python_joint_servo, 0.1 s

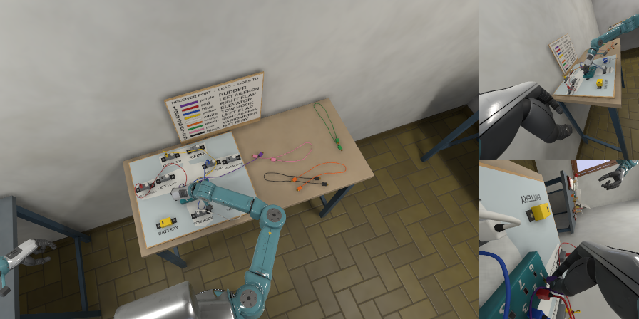R joints 89 41 -81 95 79 -38 -45, 628 -96 63, 59 5 -81, 4 99 9, 0, tips 12 35 125, 16 54 126, 7 45 63. L joints 112 82 -75 90 126 -80 -23, 470 389 242, -4 -31 -95, -75 63 -17, 15, tips 15 -26 124, 15 -68 125, 7 -44 75. Torso joints 227. Base. Camera 92 -227 1356, 41 -12 -90, -32 -95 -2
right.servo_j([1.548, 0.715, -1.408, 1.660, 1.383, -0.659, -0.781])
right.gripper.move(0.000)
right.move_thumb(0.012, 0.035, 0.125)
right.move_index(0.016, 0.054, 0.126)
right.move_middle(0.007, 0.045, 0.063)
left.servo_j([1.955, 1.434, -1.310, 1.577, 2.201, -1.389, -0.395])
left.gripper.move(0.015)
left.move_thumb(0.015, -0.026, 0.124)
left.move_index(0.015, -0.068, 0.125)
left.move_middle(0.007, -0.044, 0.075)
torso.move(0.227)
base.move(0.000, 0.000, 0.000)

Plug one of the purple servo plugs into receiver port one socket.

right.servo_j([1.527, 0.732, -1.408, 1.694, 1.296, -0.624, -0.699])
right.move_thumb(0.017, 0.062, 0.115)
right.move_index(0.021, 0.027, 0.114)
left.servo_j([1.955, 1.433, -1.309, 1.577, 2.201, -1.389, -0.393])
